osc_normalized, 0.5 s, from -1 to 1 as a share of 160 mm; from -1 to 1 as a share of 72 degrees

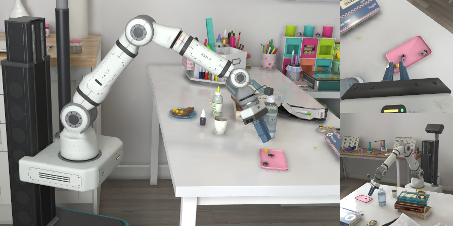R 746 23 54, 52 -16 -84, -29 -96 0, 15. Base. Camera 827 -1571 662, -24 91 -32, 96 27 4

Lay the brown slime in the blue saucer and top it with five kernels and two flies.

[0.070, -0.031, -0.134, 0.000, 0.000, 0.000, 0.72, 0.000, 0.000, 0.000]
